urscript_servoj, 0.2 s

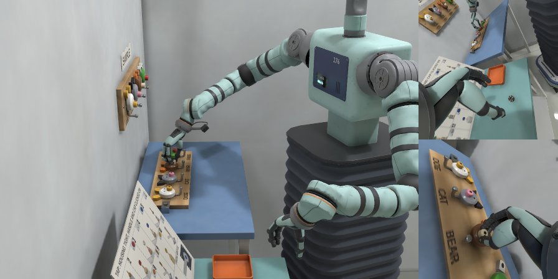R joints 23 59 -39 91 62 -45 29, 485 -340 890, 2 0 -100, 96 27 2, 9, tips 11 28 104, 22 49 105, 6 50 104. L joints 9 38 9 92 107 -110 -31, 393 366 934, 0 1 -100, -37 93 1, 61, tips 13 -2 105, 20 -76 106, 6 -76 106. Torso joints 371. Base. Camera 919 1298 1639, -31 -88 -37, -94 33 -1
servoj([0.3987, 1.0287, -0.6853, 1.5828, 1.0814, -0.7899, 0.5046]) # right
rq_move(226) # right
set_thumb([0.011, 0.028, 0.104]) # right
set_index([0.022, 0.049, 0.105]) # right
set_middle([0.006, 0.050, 0.104]) # right
servoj([0.1566, 0.6642, 0.1496, 1.6068, 1.8719, -1.9237, -0.5374]) # left
rq_move(61) # left
set_thumb([0.013, -0.002, 0.105]) # left
set_index([0.020, -0.076, 0.106]) # left
set_middle([0.006, -0.076, 0.106]) # left
set_torso([0.371])
set_base([0.000, 0.000, 0.0000])

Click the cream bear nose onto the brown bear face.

servoj([0.4012, 1.0362, -0.6839, 1.5952, 1.0881, -0.8007, 0.5129]) # right
rq_move(255) # right
set_thumb([0.016, 0.058, 0.090]) # right
set_index([0.017, 0.035, 0.098]) # right
set_middle([0.004, 0.038, 0.098]) # right
servoj([0.1555, 0.6648, 0.1500, 1.6088, 1.8725, -1.9237, -0.5366]) # left
